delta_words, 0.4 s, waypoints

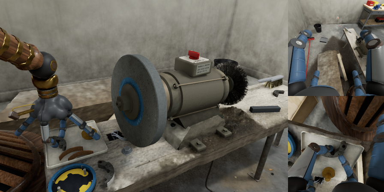R -307 468 572, 0 100 0, 5 0 100, 32, tips 0 -26 179, 146 0 157, 0 26 179, -146 0 158. L -446 -233 1182, 84 50 22, 53 -66 -53, 195, tips 0 110 179, 110 0 179, 0 -110 179, -110 0 179. Base. Camera 494, 1 44 90, 100 -2 0

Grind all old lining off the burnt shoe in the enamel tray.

R right 1 away 1 tipaway 0 close 9t500504500i499500500m500495500r500500500 L right 0 B500500500
